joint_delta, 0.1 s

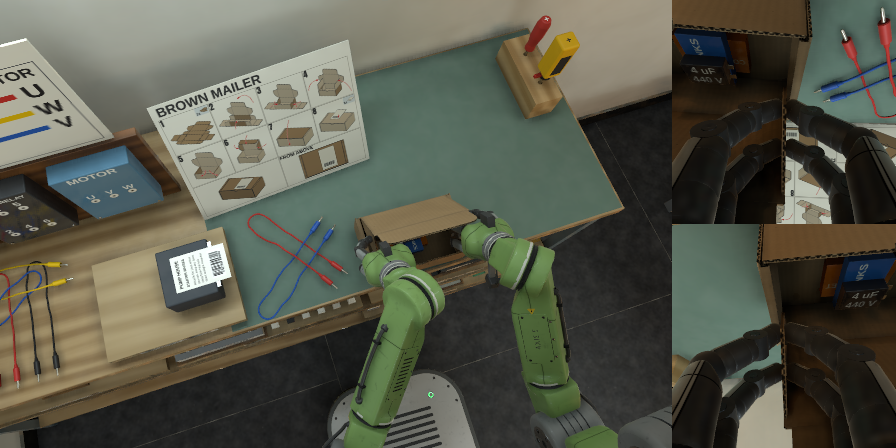R joints -5 -25 35 114 142 109 62, 493 -174 132, 58 0 -82, 4 100 2, 0, tips 18 -7 147, 18 6 147, -18 7 146, -18 -7 146. L joints -35 -24 50 93 126 109 88, 492 16 131, 58 1 -81, -5 100 -3, 0, tips 18 6 146, 18 -7 146, -18 -7 146, -18 7 146. Torso joints 769. Base. Camera 259 161 1092, 30 -8 -95, -26 -97 0

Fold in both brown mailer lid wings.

R500476494511527446522500t500499500i500501500m500501500r500499500 L489493465532501461533500t500484492i500522488m500521489r500480489 T502 B500500500
